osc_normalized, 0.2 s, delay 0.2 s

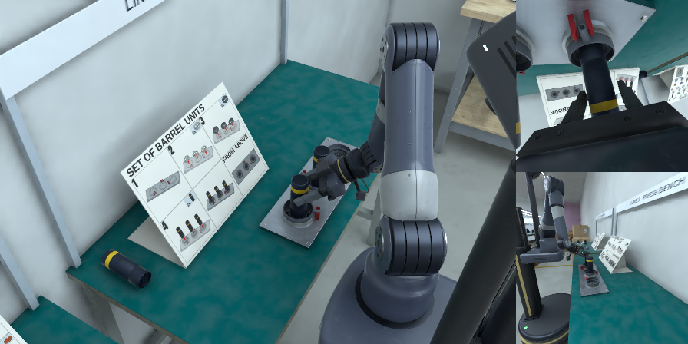R 380 -187 107, 72 40 -57, -50 87 -1, 58. Base. Camera -5 666 1069, 37 -62 -69, -86 -50 -1

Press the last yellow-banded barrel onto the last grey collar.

[0.003, -0.003, 0.072, 0.000, 0.000, 0.000, -0.13, 0.000, 0.000, 0.000]
